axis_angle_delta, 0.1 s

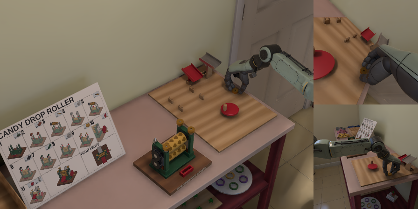R 638 -120 36, -1 0 -100, 100 1 -1, 28, tips 19 33 149, 31 79 150, 8 80 150, -13 49 79. Base. Camera -197 1321 1358, 51 -56 -66, -74 -67 0

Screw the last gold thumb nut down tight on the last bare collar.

position: 0.0 0.0 -0.6; rotation: 0.04 -0.96 -0.27 0.2; gripper: 2.3; thumb: 0.0 0.3 0.0; index: 0.0 -0.3 0.0; middle: 0.0 -0.4 0.0; ring: 0.0 0.0 0.0
base: 0.0 0.0 0.0
